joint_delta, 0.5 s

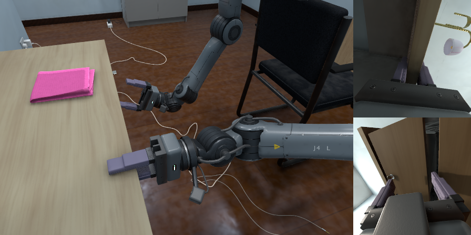R joints -7 -1 -9 49 25 72 108, 432 -222 571, 91 -1 42, 42 0 -91, 94. L joints -10 32 -39 105 43 -2 -68, 505 233 719, 100 0 0, 0 0 100, 27. Torso joints 266. Base. Camera 482 505 1081, -25 -70 -67, -95 33 1

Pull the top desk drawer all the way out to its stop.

R525508487523492449489500 L498500499500501502500473
